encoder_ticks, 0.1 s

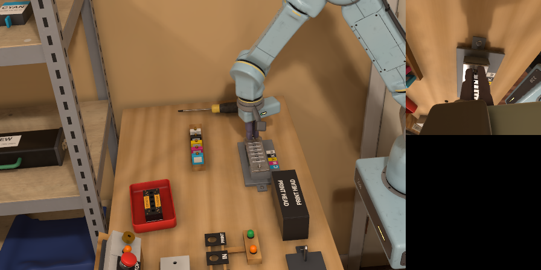R joints 13 27 -9 121 -3 38 32, 455 -150 911, 0 -1 -100, -94 -35 0, 7. Torso joints 496. Base. Camera 592 1047 1755, -1 -82 -57, -100 5 -7
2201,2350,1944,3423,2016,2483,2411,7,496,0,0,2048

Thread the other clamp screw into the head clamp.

2127,2359,1846,3423,2092,2496,2663,0,496,0,0,2048
